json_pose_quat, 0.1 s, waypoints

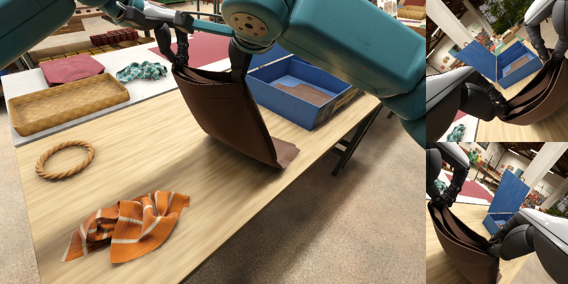R 584 -49 320, 28 9 -96, 92 -31 24, 0, tips 15 37 125, 22 50 125, 6 51 126. L 649 71 325, 15 -20 -97, -78 58 -25, 0, tips 16 -36 124, 21 -49 125, 3 -47 122. Base. Head 0 42. Camera 177 0 507, 74 0 -67, 0 -100 0
{"right": {"position": [0.584, -0.049, 0.320], "rotation": [0.046, 0.797, 0.586, 0.141], "gripper": 0.000, "thumb": [0.015, 0.037, 0.125], "index": [0.022, 0.050, 0.125], "middle": [0.006, 0.051, 0.126]}, "left": {"position": [0.649, 0.071, 0.325], "rotation": [0.024, -0.441, 0.888, -0.126], "gripper": 0.000, "thumb": [0.016, -0.036, 0.124], "index": [0.021, -0.049, 0.125], "middle": [0.003, -0.047, 0.122]}, "base": [0.000, 0.000, 0.000], "head": [0.000, 0.735]}

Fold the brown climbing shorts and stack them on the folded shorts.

{"right": {"position": [0.584, -0.049, 0.360], "rotation": [0.048, 0.799, 0.582, 0.142], "thumb": [0.021, 0.082, 0.100], "index": [0.018, 0.021, 0.108], "middle": [0.005, 0.036, 0.117]}, "left": {"position": [0.649, 0.071, 0.375], "rotation": [0.023, -0.438, 0.891, -0.121], "thumb": [0.021, -0.078, 0.101], "index": [0.017, -0.020, 0.108], "middle": [0.005, -0.039, 0.118]}, "head": [0.000, 0.738]}
